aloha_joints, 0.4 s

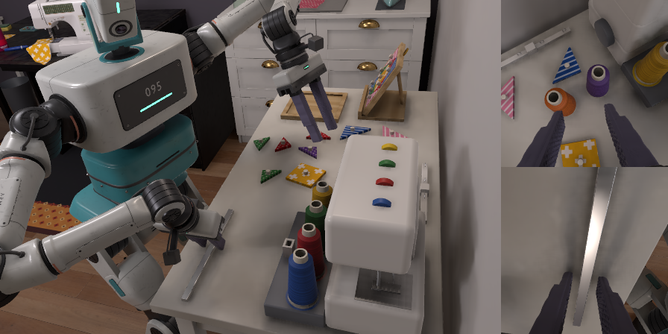R joints 61 53 -67 120 -83 77 133, 346 -99 18, -16 47 -87, -95 -31 0, 32. L joints 129 51 -112 121 -87 75 64, 470 199 181, 42 -3 -91, -7 -100 0, 53. Torso joints 274. Base. Camera 900 -585 703, -53 63 -56, 80 59 -11
[2.260, 0.890, -1.954, 2.117, -1.516, 1.305, 1.122, 0.41, 1.070, 0.922, -1.174, 2.087, -1.456, 1.338, 2.326, 0.25, 0.274, 0.000, 0.000, 0.000]

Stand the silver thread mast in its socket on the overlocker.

[2.260, 0.890, -1.954, 2.117, -1.516, 1.305, 1.122, 0.41, 1.070, 0.922, -1.174, 2.089, -1.457, 1.338, 2.327, 0.00, 0.274, 0.000, 0.000, 0.000]
